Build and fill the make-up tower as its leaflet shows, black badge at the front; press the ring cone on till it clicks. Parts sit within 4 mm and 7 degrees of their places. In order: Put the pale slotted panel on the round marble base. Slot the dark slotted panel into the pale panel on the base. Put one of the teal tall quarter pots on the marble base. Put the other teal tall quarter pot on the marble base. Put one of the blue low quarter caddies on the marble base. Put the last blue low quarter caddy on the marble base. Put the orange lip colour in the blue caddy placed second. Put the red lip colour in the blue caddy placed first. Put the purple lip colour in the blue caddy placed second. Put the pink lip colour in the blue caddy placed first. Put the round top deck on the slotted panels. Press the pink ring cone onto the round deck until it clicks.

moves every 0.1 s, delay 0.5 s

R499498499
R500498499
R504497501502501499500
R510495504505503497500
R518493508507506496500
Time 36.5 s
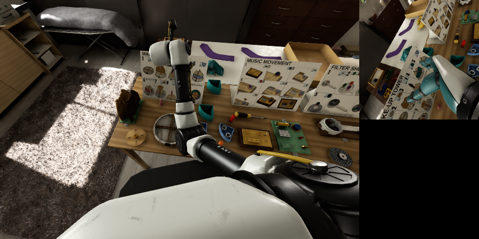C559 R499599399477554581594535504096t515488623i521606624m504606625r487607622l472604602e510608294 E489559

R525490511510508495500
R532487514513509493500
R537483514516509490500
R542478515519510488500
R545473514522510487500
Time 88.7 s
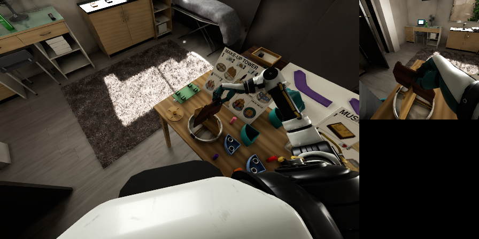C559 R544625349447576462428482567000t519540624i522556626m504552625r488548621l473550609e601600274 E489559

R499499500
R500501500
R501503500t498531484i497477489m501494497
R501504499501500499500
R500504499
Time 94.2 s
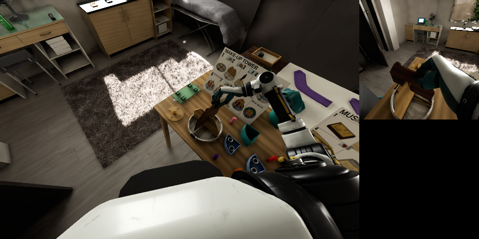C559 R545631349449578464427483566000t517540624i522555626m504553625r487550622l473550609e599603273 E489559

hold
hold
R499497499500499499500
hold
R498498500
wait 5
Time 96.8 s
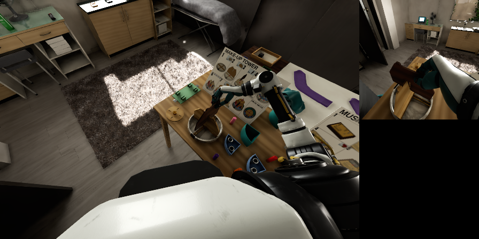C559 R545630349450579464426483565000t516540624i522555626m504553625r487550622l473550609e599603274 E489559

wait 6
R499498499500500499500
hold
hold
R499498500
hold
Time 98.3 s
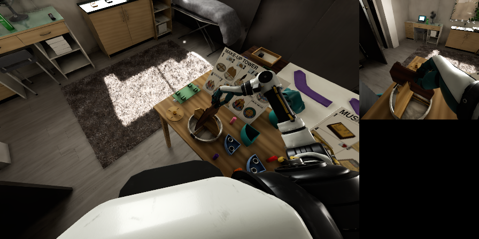C559 R545630349452580464426484565000t516540624i522555626m504553625r487550622l473550609e599603274 E489559

hold
R499498500
hold
hold
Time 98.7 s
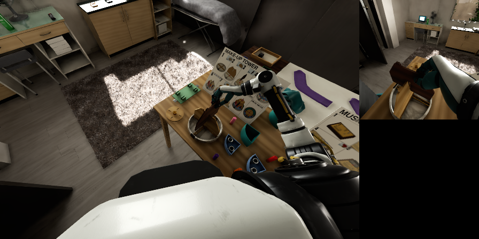C559 R545630349452580465425484564000t516540624i522555626m504553625r487550622l473550609e599603274 E489559

hold
R499498499501500500500
hold
Ri497476488r502494497
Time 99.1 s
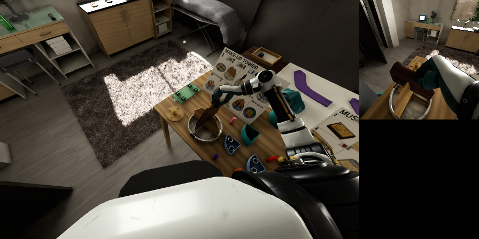C559 R545630349453581464425485565000t516540624i522555626m504553625r487550622l473550609e599603274 E489559

R498498500500500499500
hold
hold
hold
hold
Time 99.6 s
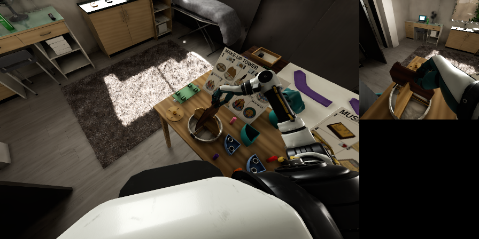C559 R545630349453581465425484565000t516540624i522555626m504553625r487550622l473550609e599603274 E489559

hold
R499498499
hold
R499498499501499499500
hold
R499498500500500500500
hold
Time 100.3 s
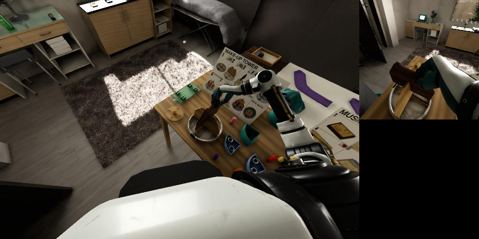C559 R544630349453581465425485565000t516539624i522555626m504553625r487550622l473550609e599603274 E489559

hold
hold
hold
hold
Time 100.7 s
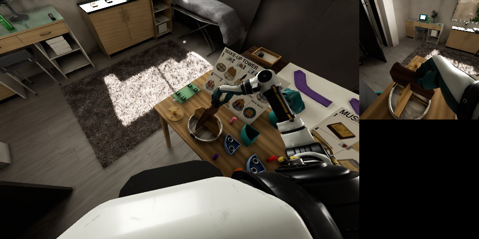C559 R545630349454582465425485564000t516539624i522555626m504553625r487550622l473550609e599603274 E489559

R498499499500501499500
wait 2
R499498499500501500500
hold
R499499499500501500500
R499499499500501499500
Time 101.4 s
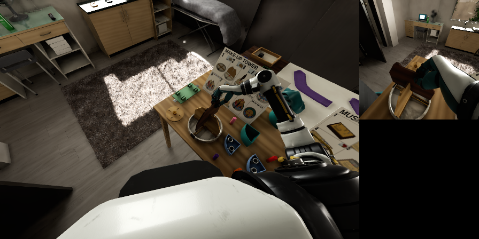C559 R544630349454582466425486565000t516539624i522555626m504553625r487550622l473550609e599603274 E489559

R499499499500501499500
R499499499
R499501499
R499503499
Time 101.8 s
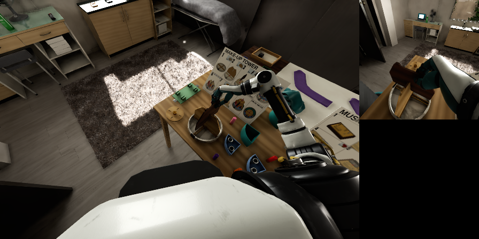C559 R544630349454582466426486566000t516539624i522555626m504553625r487550622l473550609e599603273 E489559

R499504499
R499504500
R499504500
R499504500
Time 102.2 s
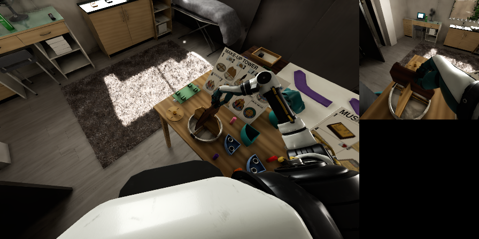C559 R544630349455582466426486566000t516539624i522555626m504553625r487550622l473550609e599603273 E489559

R499504499
R499504499
R499504499
R499504499
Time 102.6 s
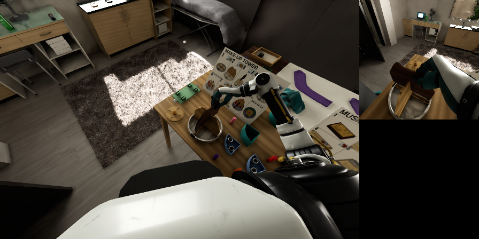C559 R544633349454582466426486566000t516539624i522555626m504553625r487550622l473550609e598604272 E489559

R499504500
R499504500
R499503500
R499504499
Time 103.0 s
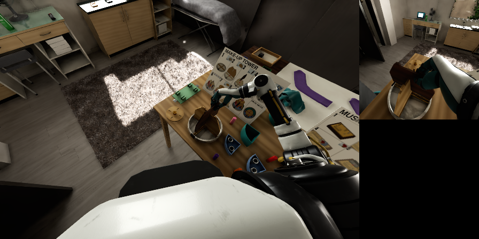C559 R544635349454582466426486566000t516539624i522555626m504553625r487550622l473550609e597605272 E489559

R499504499
R499504499
R499503499
R499503499
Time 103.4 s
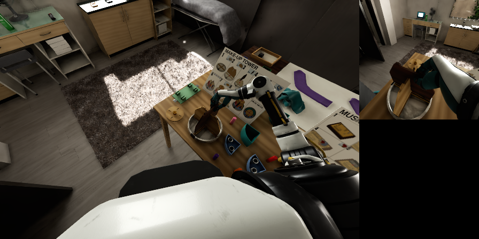C559 R544638349454582466426486566000t516539624i522555626m504553625r487550622l473550609e596606272 E489559

R499503500
R499502500
hold
R499499499
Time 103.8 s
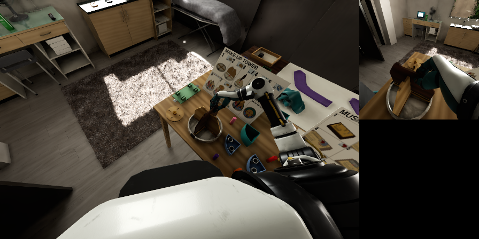C559 R544640349454582466426486566000t516539624i522555626m504553625r487550622l473550609e595607272 E489559

hold
hold
hold
R499499500500501500500
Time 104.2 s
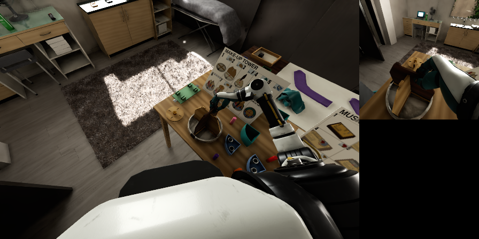C559 R544641349454582466426486566000t516539624i522555626m504553625r487550622l473550609e594608272 E489559

R498501501
R498501500500501500500
R498501500500501500500t492532483m501490495
R500500499500502500500
R500500498500503500500
R500500498
R499500499500502500500
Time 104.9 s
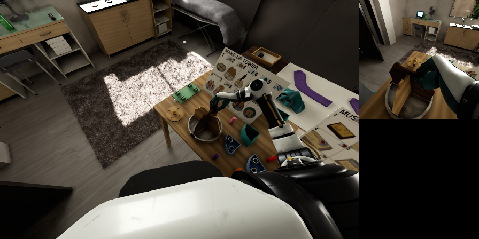C559 R544642350454582467427486567000t516539624i522555626m504553625r487550622l473550609e594609272 E489559

R499500500
R498500501500498500500
R497500501500496500500
R497500501500495500500
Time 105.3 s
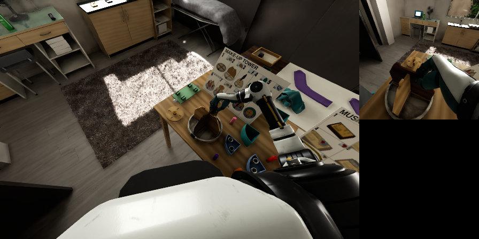C559 R544643349453582468429486569000t516539624i522555626m504553625r487550622l473550609e595608270 E489559

R498500501500496500500
R498500500500496500500
R499498499500498500500
R500499498500501500500
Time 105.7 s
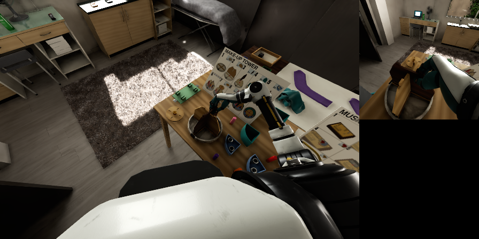C559 R544643350454582468428486568000t516539624i522555626m504552625r487550622l473550609e594609271 E489559

R501499498500504500500
R500499498500505500500
R499499499
hold
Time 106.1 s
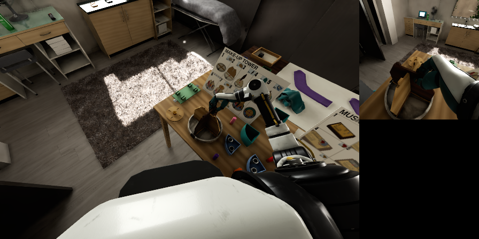C559 R544644350455582465425487565000t516539624i522555626m504552625r488549622l473550609e592610273 E489559

R499500500500499500500
R499500500
R499500500500499500500
hold
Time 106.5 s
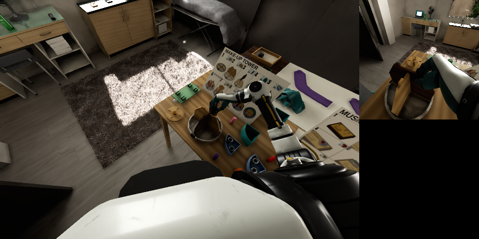C559 R544644349454582468428487568000t516539624i522555626m504552625r487550622l473550609e594609271 E489559

hold
hold
hold
Rt498524490i497481492m501492496r501496498
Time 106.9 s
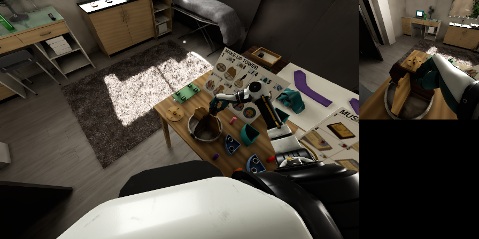C559 R544645350454582467427487567000t516539624i522555626m504552625r487550622l473550609e593610271 E489559

Rt497509497i499494498m500497499r500499499
Rt500499500i499501500m500501500r500501500l500501500
Rt499498500i497504500m500504500r500504500l500504500
Rt499496500i499506500m500505500r500504500l499505500
Rt499488499i500516500m500514499r500519501l499517500
Rt499488499i499511499m500512500r500516500l499516500
Rt499493499i499506499r500511499
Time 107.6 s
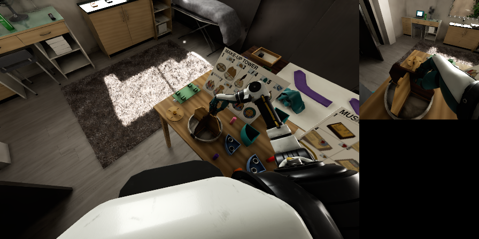C559 R544645350454582467427487567001t517538625i524555626m504552625r487550622l473550609e593610271 E489559

Ri499499499r500503499l500505500
Rt500501500
hold
hold
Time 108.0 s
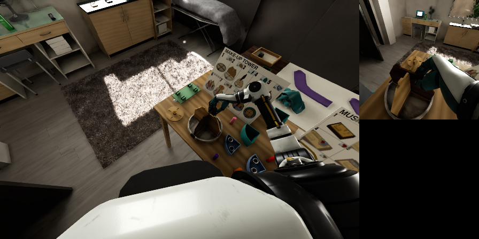C559 R544645350454582467427487567024t516528624i522568626m504565625r487565623l472565609e593610271 E489559

R499487499
R499475500
R500468502
R501468503
R503467507
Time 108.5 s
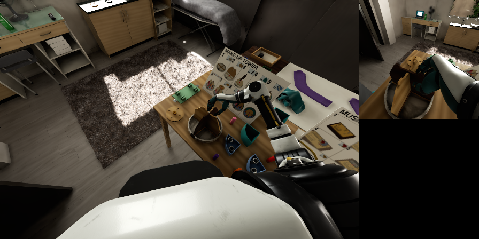C559 R544645350454582467427487567026t515526624i521567625m504567625r487568622l472570609e593610271 E489559

R504468510
R505473510
R504479508
R502486505
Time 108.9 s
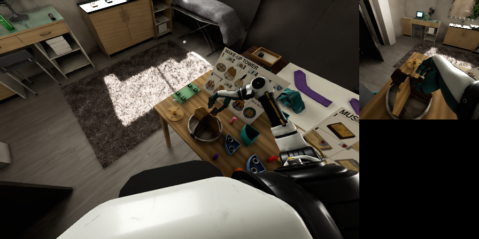C559 R545635350454582467427487567026t515526624i521567625m504567625r487568622l472570609e598605273 E489559

hold
hold
hold
hold
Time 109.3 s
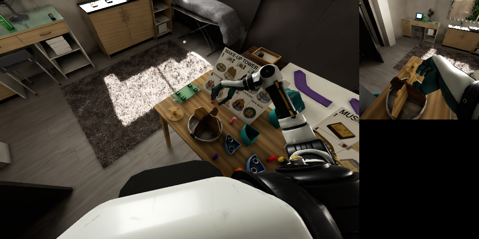C559 R547623354454582467427487567026t515526624i521567625m504567625r487568622l472570609e599600277 E489559

Rt500499501i500502501
Rt500491502i500511502m500506501r500495498l500499500
Rt499478502i501521502m500519502r501479485l503487495
Rt500469500i502531500m501529502r502473467l507471479
Rt500470497i502528497m502530500r503479457l507471462
Rm502522498r502492465l503484461
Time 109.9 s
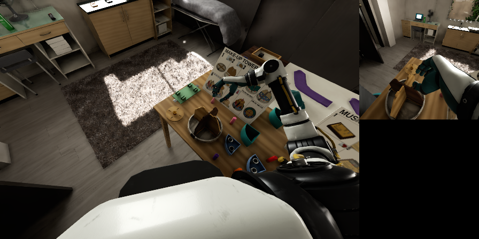C559 R547621355454582467427487567027t515525625i521569626m504567625r487568622l472570609e599600278 E489559

Rr501498480l501496474
Rr500500493l500501487
Rr500500494
R500498501500503499500t500511501i500488501m500488500r500501496
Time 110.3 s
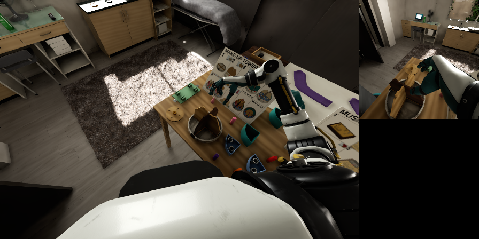C559 R547621355454582467427487567093t515493625i523602626m506599627r490540582l479539580e599600278 E489559

R503496505500509498500l500500499
R506494509499516497500t500515501i500487500m500489500
R508493513498522497500t500512500i500490500m500489500
R509492515498526496500t500513500i500488500m500488500
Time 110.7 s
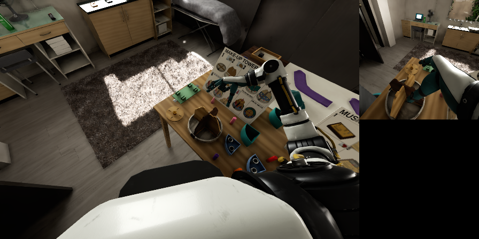C559 R547621355454582467427487567096t515488623i524606624m506606626r490539570l479539561e599600278 E489559

R509492516498527495500t500513500i500488500m500488500
R509492517499528495500t500512500i500489500m500488500
R509492517499528496500t500510500i500488500m500488500
R511493514499528496500t500509500i500489500m500487500
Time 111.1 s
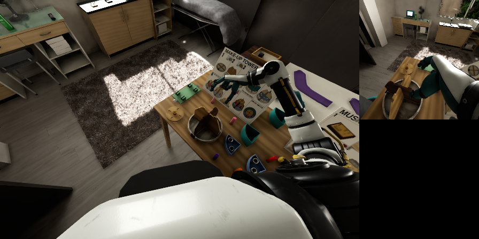C559 R550620359451584475443490581073t515503624i523590625m506592626r490540567l479539560e604597275 E489559

R513496510499528496500t500508500i500495500m500494500
R515500505499528496500t500503500i500496500m500495500
R517504499500528496500t500503500
R521508493501529496500t500502499i500497499m500497499r500500499l500500499
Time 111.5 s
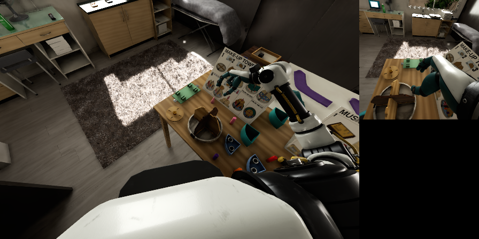C559 R555617368450587495483496598040t515519624i523573626m506574626r490540567l479539560e606596271 E489559

R524512487501529496500t501510498i500494499m500494498r500500497l500500498
R526515482502528496500t500501500i501500500m500500499r499500500l500500499
R528518477503528496500i500501501m500501501l500500501
R530520474503529496500m500503501r500500501l500500501
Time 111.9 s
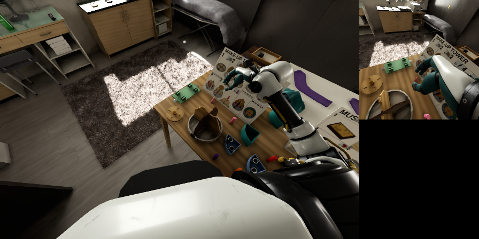C559 R561617370456589512518496598029t515524624i523568626m506568626r490540567l479539560e604600267 E489559

R532521474503529496500i500501500
R535521475502528496500
R539521477502528496500
R544520479502529496500
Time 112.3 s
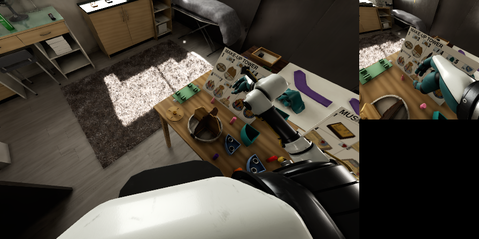C559 R573623364469590530556491583023t515528624i524566625m506566625r490540566l479539559e605602256 E489559

R549519482501529496500
R552518485500528496500
R555517488500527496500
R555515490500526497500
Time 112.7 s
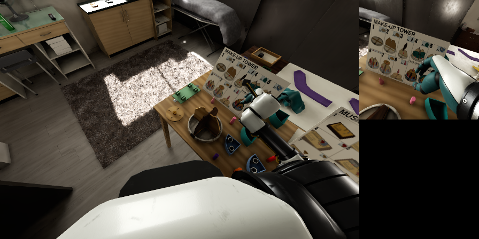C559 R588632355488589544583485553026t515526624i524567625m506567625r490540566l479539560e603605246 E489559

R554513491500524497500
R549511497501522499500
R542509506502520501500
R533506514504517503500
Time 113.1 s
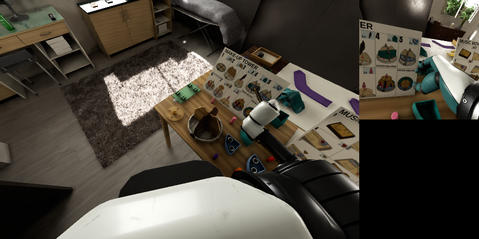C559 R611639348510588546596480517026t515526624i524567625m506567625r490540566l479539560e604604245 E489559

R524505518505513504500
R518503519505510504500
R513501517504507504500
R508500512503505503500
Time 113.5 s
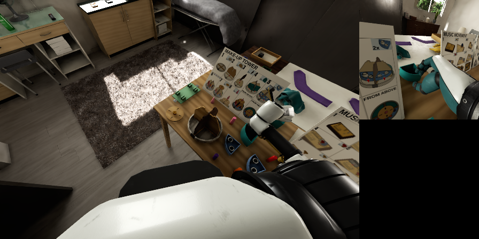C559 R632644347525587542597479485026t515526624i524567625m506567625r490540566l479539560e604604251 E489559

R503499505
R500499501
hold
hold
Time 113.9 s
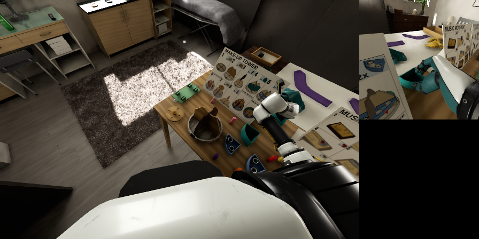C559 R642646355526586544594487469026t515526624i524567625m506567625r490540566l479539560e599608260 E489559

hold
E491494
E468479
E439459
E419445
E419445
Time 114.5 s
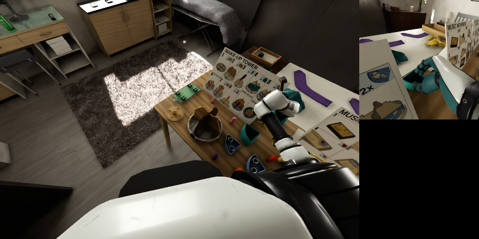C559 R642646356526586544594488467026t515526624i524567625m506567625r490540566l479539560e598608262 E489559

E441460
hold
hold
hold
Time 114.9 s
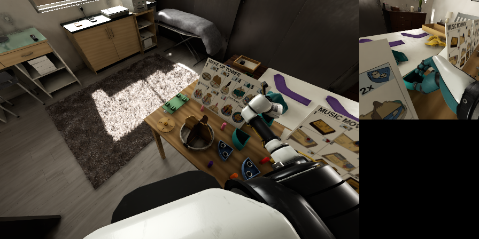C551 R615649380517586548598488487026t515526624i524567625m506567625r490540566l479539560e590611279 E477551

hold
hold
hold
R500510506500502500500
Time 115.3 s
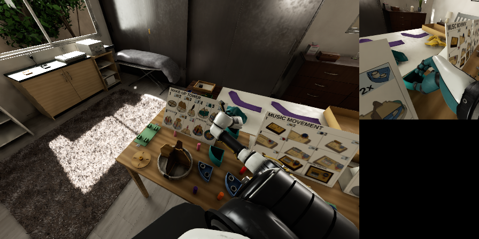C543 R583652398507586551599488507026t515526624i524567625m506567625r490540566l479539560e578613295 E466543

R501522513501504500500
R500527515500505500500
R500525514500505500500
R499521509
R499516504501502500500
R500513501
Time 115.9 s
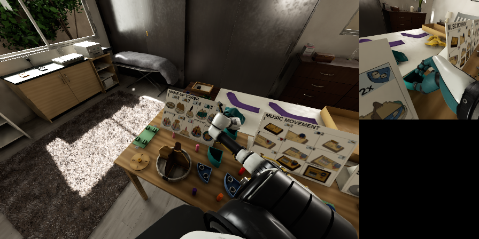C543 R582655401507586551599488505026t515526624i524567625m506567625r490540566l479539560e572616297 E466543

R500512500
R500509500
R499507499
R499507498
